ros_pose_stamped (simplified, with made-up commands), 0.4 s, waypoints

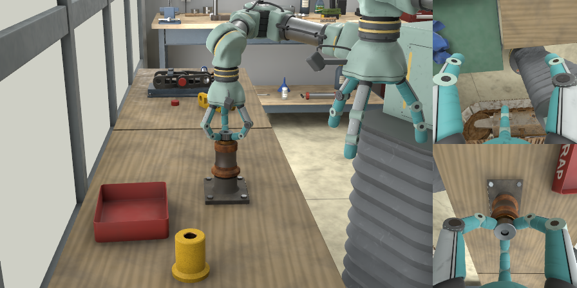R 394 -361 1000, 0 0 -100, 57 -82 0, 30, tips 0 -23 132, 20 12 132, -20 11 132. L 421 152 1173, 0 0 -100, 0 -100 0, 142, tips 0 82 147, 71 -41 147, -71 -41 147. Base. Camera 1002 746 1448, -44 -83 -34, -89 46 0
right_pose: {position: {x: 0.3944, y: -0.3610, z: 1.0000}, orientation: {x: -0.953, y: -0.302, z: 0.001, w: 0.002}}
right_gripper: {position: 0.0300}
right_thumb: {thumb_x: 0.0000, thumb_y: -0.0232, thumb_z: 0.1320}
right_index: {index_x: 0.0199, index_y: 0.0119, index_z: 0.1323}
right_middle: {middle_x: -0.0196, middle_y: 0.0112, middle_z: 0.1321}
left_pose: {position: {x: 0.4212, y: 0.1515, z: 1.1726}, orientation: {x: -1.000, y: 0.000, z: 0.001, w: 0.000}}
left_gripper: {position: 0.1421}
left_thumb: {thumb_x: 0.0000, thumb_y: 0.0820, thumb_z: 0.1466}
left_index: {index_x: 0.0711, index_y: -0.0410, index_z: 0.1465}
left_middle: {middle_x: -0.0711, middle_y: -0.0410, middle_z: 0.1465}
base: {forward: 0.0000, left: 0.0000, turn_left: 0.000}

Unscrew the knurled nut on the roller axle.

right_pose: {position: {x: 0.3939, y: -0.3611, z: 1.0004}, orientation: {x: -0.794, y: -0.608, z: -0.001, w: 0.000}}
right_gripper: {position: 0.0152}
right_thumb: {thumb_x: 0.0000, thumb_y: -0.0061, thumb_z: 0.1210}
right_index: {index_x: -0.0045, index_y: -0.0037, index_z: 0.1113}
right_middle: {middle_x: 0.0059, middle_y: -0.0020, middle_z: 0.1120}
left_pose: {position: {x: 0.4211, y: 0.1515, z: 1.1727}, orientation: {x: -1.000, y: 0.000, z: 0.001, w: 0.000}}
base: {forward: -0.0002, left: -0.0001, turn_left: 0.000}
